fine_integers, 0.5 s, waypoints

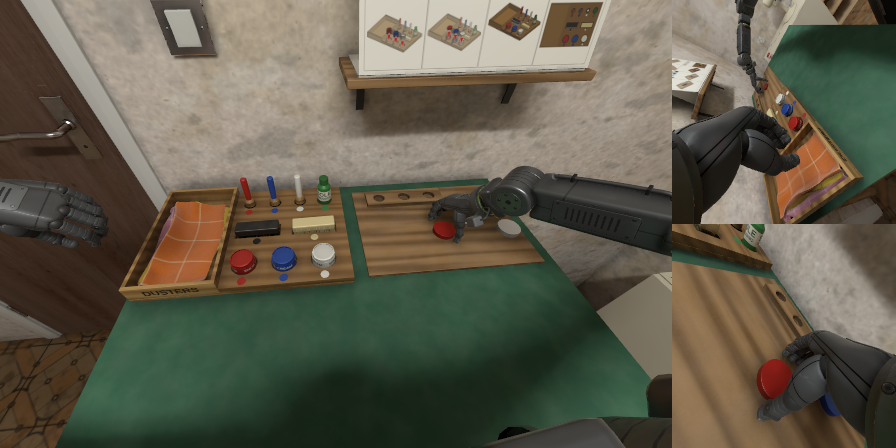R 517 -365 823, 0 0 -100, 96 28 0, 73, tips 13 -4 105, 18 81 105, 3 82 106, -10 82 102, -23 79 90. L 455 299 1001, 28 -2 -96, 9 100 1, 19, tips 16 -28 105, 18 -60 105, 3 -60 105, -10 -61 102, -23 -62 92. Base. Head -12 46. Camera 132 -16 1298, 68 -14 -72, -20 -98 0
51689,-36547,82321,-18788,-25176,48,7265,1286,-360,10464,1809,8130,10532,295,8199,10550,-1007,8209,10233,-2277,7931,9001,45518,29872,100136,1319,28550,-92,1896,1568,-2827,10487,1792,-5980,10540,333,-5986,10513,-1040,-6058,10194,-2304,-6207,9196,0,0,0,-2022,8011

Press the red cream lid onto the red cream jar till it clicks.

51671,-36506,81882,-18794,-25175,40,7238,1292,-351,10467,1804,8210,10524,299,8218,10550,-1002,8173,10223,-2335,8211,8862,45516,29879,100132,1317,28546,-99,1838,1575,-2832,10487,1769,-5959,10557,333,-5971,10530,-1038,-6063,10190,-2301,-6224,9196,2,-3,0,-2014,8009
